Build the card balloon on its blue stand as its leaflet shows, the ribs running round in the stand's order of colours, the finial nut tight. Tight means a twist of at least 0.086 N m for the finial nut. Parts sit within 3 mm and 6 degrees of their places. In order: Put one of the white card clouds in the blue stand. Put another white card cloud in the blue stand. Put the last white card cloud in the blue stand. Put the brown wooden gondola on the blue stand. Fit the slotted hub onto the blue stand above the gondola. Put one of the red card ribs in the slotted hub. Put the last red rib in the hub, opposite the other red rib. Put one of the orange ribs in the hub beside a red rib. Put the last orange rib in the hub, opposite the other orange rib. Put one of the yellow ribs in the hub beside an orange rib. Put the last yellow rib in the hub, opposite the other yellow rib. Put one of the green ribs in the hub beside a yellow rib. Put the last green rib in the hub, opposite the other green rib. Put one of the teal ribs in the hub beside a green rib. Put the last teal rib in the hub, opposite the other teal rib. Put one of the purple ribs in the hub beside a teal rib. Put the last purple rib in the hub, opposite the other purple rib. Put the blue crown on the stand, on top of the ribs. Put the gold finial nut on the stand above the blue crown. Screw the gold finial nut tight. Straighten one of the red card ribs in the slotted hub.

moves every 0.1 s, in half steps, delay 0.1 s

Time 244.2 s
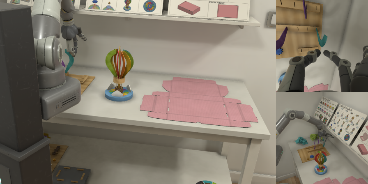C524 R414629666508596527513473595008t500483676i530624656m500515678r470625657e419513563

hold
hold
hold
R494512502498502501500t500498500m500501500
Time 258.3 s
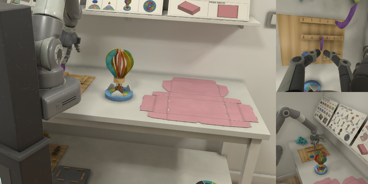C524 R408632634478596517518486597009t500483676i530624656m500515678r470625657e431500548

R493516500
R496510500
R497504499
hold
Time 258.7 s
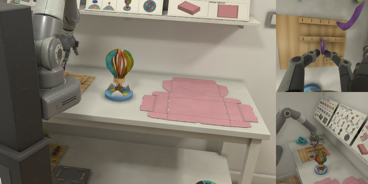C524 R406635634478596518518486597011t500482676i530624656m500516678r470625657e430501550

hold
Rt500512497m500488496r500501499
Rt500514496m500486495
Rt500512496m500488495
Rt500509497m500487494
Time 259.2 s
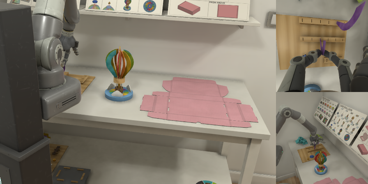C524 R406636634478596518518486597000t500489674i530624656m500510677r470626656e430501550

Rt500512494
R500500500
hold
Rm500486494
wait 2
R502484499
R502468499
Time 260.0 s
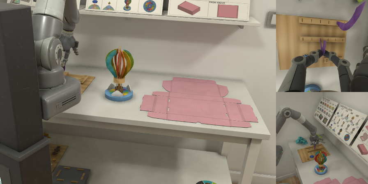C524 R405636634478596518518486597000t500491674i530624656m500511677r470626656e430502550

R503458498
R509456499
R529460501501496502500
R556464503503490501500
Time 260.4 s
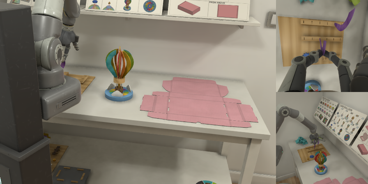C524 R407627633478596518518486597000t500491674i530624656m500511677r470626656e430498545

R589468506502484499500
R610470509502480499500
R622470510503478501500
R629472509503478501500
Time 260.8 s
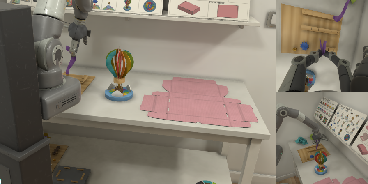C524 R424620635477596518506483598000t500491674i530624656m500511677r470626656e439497542

R629474509502478499500
R627474510502478499500
R629474509502478499500
R630476508502478499500
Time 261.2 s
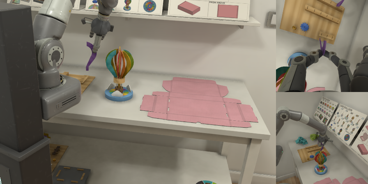C524 R452614637474595515489481598000t500491674i530624656m500511677r470626656e451500542

R630482503502478499500
R629490494501478502500
R626502482498476504500
R618512470496474505500
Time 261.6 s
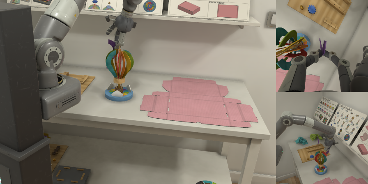C524 R481609637471595512472480594000t500491674i530624656m500511677r470626656e465508544

R591510464489472509500
R563504461484472512500
R532500468481476514500
R507498474479480516500
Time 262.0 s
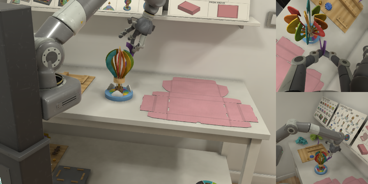C524 R502611629463593499454483587000t500491674i530624656m500511677r470626656e478521548

R491500482481484512500
R485504488486488509500
R486506490492494505500
R491508494
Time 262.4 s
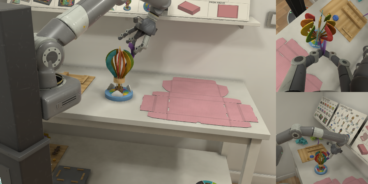C524 R502611624456588483445489583000t500491674i530624656m500511677r470626656e480531554

R493506497
hold
hold
hold
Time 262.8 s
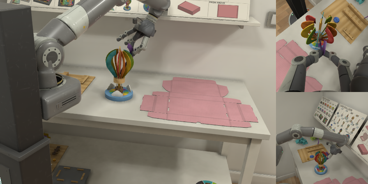C524 R501612623456588481445490583000t500491674i530624656m500511677r470626656e480531555

R501498497502502503500
R501500494
R501504494502502503500
R499510498
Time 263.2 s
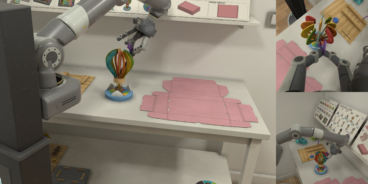C524 R501612623454587482446488583000t500491674i530624656m500511677r470626656e481531554

R500510500500500500500
R501506502
R503502501
R506502501502500499500
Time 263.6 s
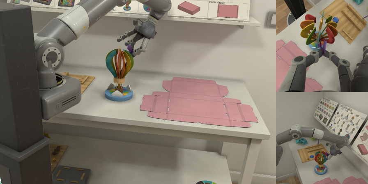C524 R501613623453587483446488583000t500491674i530624656m500511677r470626656e481531554

R507502503
R505500504501500497500
R505500504
R503498505502498499500
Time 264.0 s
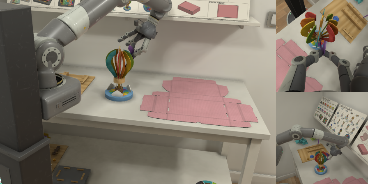C524 R502614623454587483446488583000t500491674i530624656m500511677r470626656e482532554

R493498507506484494500
R479496511508466490500
R470492512510460489500
R472494508511462488500
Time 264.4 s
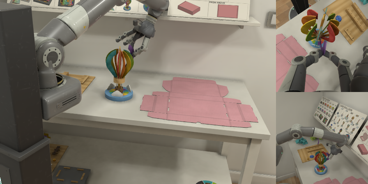C524 R501613625460590481435487575000t500491674i530624656m500511677r470626656e479530555

R479492492516476485500
R479488478523492483500
R482490476522500486500
R487496482515500490500
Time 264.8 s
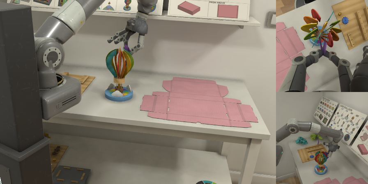C524 R495612624474595486421487560000t500491674i530624656m500511677r470626656e473517548

R495502492508500495500
hold
hold
hold
